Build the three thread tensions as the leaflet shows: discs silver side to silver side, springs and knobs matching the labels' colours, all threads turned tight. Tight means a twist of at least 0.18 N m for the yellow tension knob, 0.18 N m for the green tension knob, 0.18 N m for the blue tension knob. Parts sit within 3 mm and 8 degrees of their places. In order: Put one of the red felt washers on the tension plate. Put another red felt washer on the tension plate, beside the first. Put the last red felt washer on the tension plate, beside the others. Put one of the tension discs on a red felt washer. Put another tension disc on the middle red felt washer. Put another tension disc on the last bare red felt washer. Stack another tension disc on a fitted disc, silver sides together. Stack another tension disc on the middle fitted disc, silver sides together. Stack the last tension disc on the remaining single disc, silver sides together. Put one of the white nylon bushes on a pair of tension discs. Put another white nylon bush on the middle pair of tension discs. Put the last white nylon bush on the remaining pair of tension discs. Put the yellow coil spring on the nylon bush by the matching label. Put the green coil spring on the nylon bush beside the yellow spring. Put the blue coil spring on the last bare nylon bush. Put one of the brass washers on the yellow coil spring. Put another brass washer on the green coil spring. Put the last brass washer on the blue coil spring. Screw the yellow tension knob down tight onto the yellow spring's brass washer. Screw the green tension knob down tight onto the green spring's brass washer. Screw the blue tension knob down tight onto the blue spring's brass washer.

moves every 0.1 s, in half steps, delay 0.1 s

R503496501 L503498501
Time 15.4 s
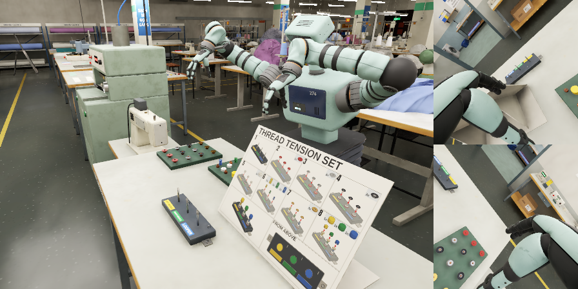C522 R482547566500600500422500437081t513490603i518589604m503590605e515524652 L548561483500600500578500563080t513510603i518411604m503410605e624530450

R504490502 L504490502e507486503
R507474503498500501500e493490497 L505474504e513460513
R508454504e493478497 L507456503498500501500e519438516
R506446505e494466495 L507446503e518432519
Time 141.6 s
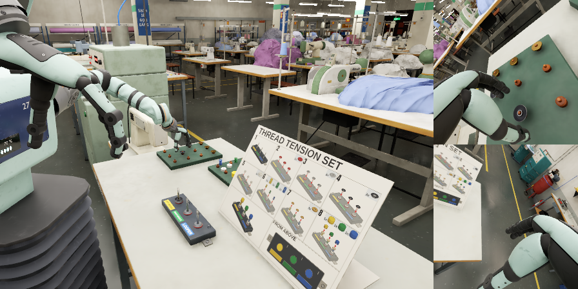C522 R461529323500600500599500484081t513490603i518589604m503590605e379511288 L461622549502600502440503420055t513494605i520426606m505426605e381547551

Lt500495500i500511500m500511500
Lt500496500i500505500m500505500
Lt500497500i500504500m500503500
Lt500497500
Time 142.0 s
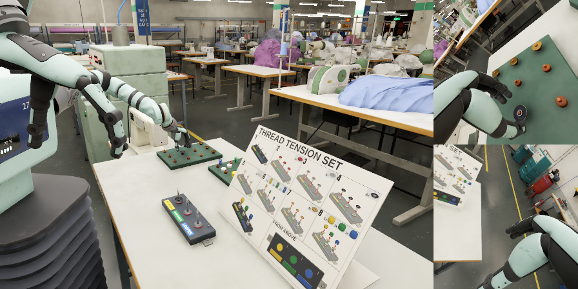C522 R461529323500600500599500484081t513490603i518589604m503590605e379511288 L461622549502600502440503420038t513486605i520436606m505436605e381547551

Lt500499500i500502500m500502500
Lt500494499i500504499m500504499
Lt500499500i501500500m500501500
Li500499500m500499500
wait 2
L497510499
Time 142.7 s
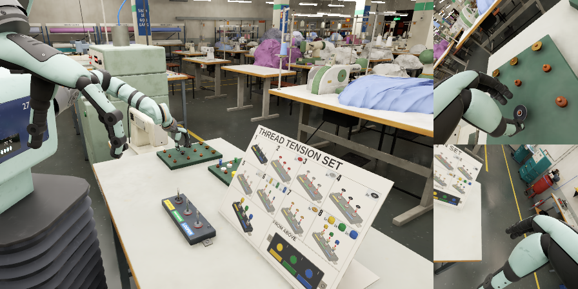C522 R461529323500600500599500484081t513490603i518589604m503590605e379511288 L461622549502600502440503420035t513484605i520437605m505437605e381547551

L497520499
L498520501
L500514500
L499506498
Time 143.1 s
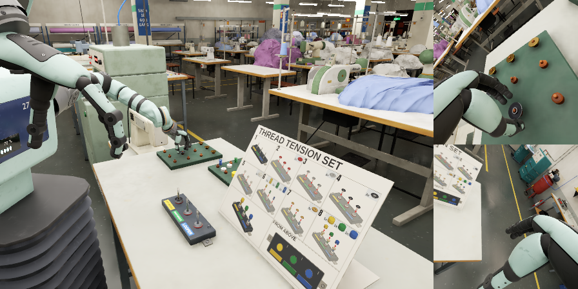C522 R461529323500600500599500484081t513490603i518589604m503590605e379511288 L461626549502600502440503420035t513484605i520437605m505437605e381552550

hold
hold
Lt500497500i500503500m500503500
Lt500494500i500505500m500505500
Li500505500m500505500
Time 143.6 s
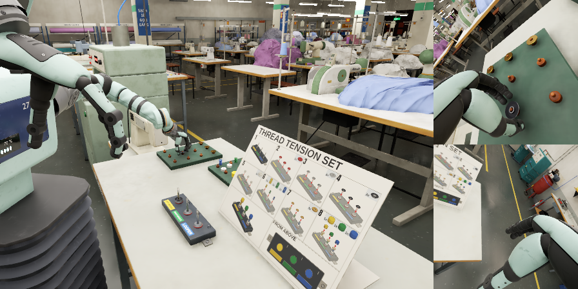C522 R460529323500600500599500484081t513490603i518589604m503590605e379511288 L461627549502600502440503420032t513483605i520438605m505438605e381552550

Lt500495500i500505500m500505500
Lt500495500i500505500m500505500
Lt500495500i500505500m500505500
Lt500499500i500501500m500501500
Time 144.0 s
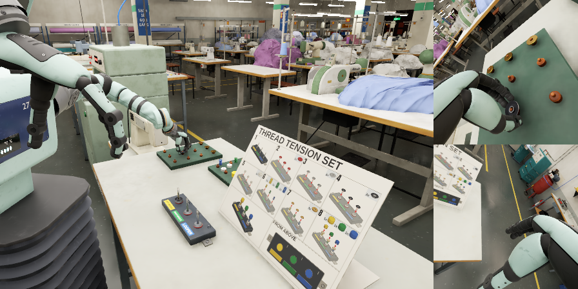C522 R461529323500600500599500484081t513490603i518589604m503590605e379511288 L461627549502600502440503420021t513478605i520444606m505444605e381552550

Lt500495498i500502499m500501499
L497496499t501492498i500503499m500502499
L498488501m500503499
L498478501i499504499m500504499
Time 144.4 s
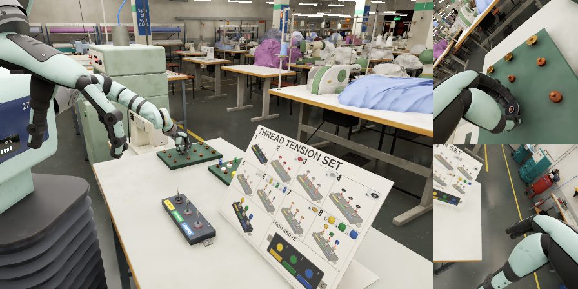C522 R461529323500600500599500484081t513490603i518589604m503590605e379511288 L461626549502600502440503420020t513477604i520444605m506444605e381551550

L498466497
L502454489i499505499e509462503
L513444462500504500500e523458499
L525440430500510500500t501495499i500504499m500502499
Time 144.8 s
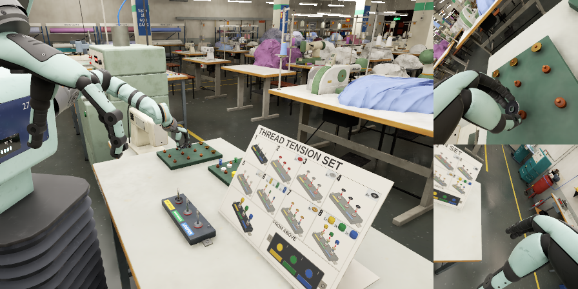C522 R460529323500600500599500484081t513490603i518589604m503590605e379511288 L462618547502600502440503420019t513477605i520444605m506445605e383544551

L530456409500514500500
L531474401500518500500t501494498i499504499
L531488396500518500500t501493498
L529494393498518501500
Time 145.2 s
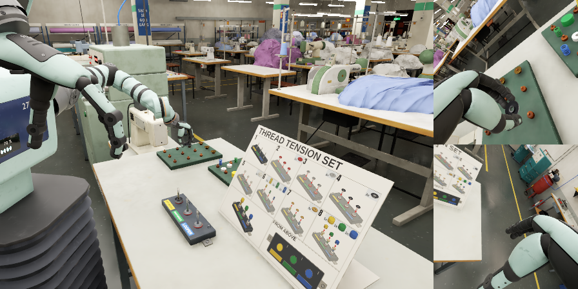C522 R461529323500600500599500484081t513490603i518589604m503590605e379511288 L469611527502600503431504428019t513477604i520445605m506446605e394546549

L525496391498520501500
L520498392500520500500
L519498393499520498500
L518496391497520499500
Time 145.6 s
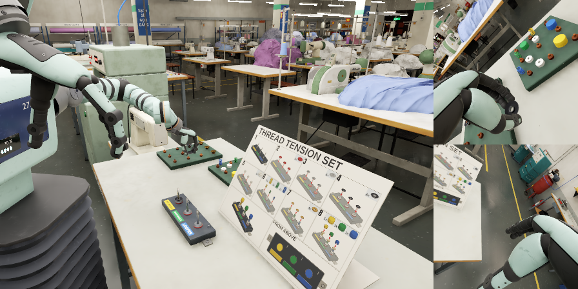C522 R461529323500600500599500484081t513490603i518589604m503590605e379511288 L474611503502600503421503438019t513476604i520444605m505446605e407562543

L513496392497518499500
L510498391500518500500
L506498392500518500500
L503496391497520499500
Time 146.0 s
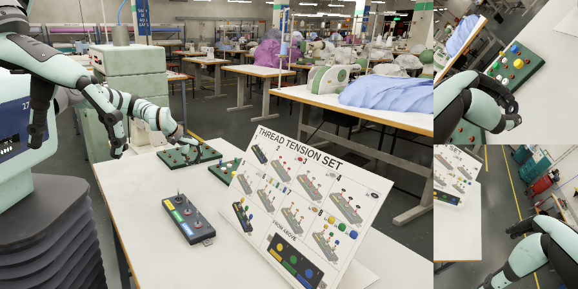C522 R461529323500600500599500484081t513490603i518589604m503590605e378511288 L478611479502600502414503450019t513476604i520444605m506445605e421575530

L500496391497520499500
L498498390500518500500
L494500392500516500500
L493500394497514499500
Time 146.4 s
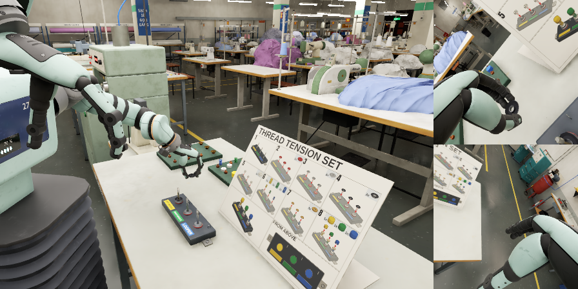C522 R460529323500600500599500484081t513490603i518589604m503590605e378511288 L478611455502600502407503463019t513476604i520444605m506445605e432583513

L491500409497508499500
L491502431
L492504457
L494508477
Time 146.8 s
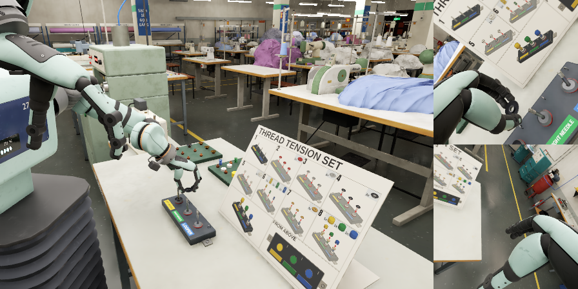C522 R461529323500600500599500484081t513490603i518589604m503590605e378511288 L477612437502600501406503467019t513476604i520444605m506445605e437587499

Lt500494499
L497500499t500495499
hold
hold
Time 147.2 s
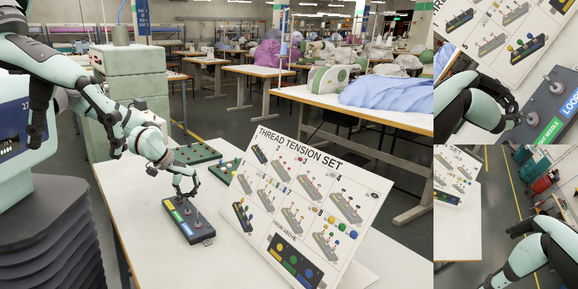C522 R460529323500600500599500484081t513490603i518589604m503590605e378511288 L477613435503600501406503467019t513477604i520444605m506445605e437587498

Lm500501500
hold
L498496504
hold
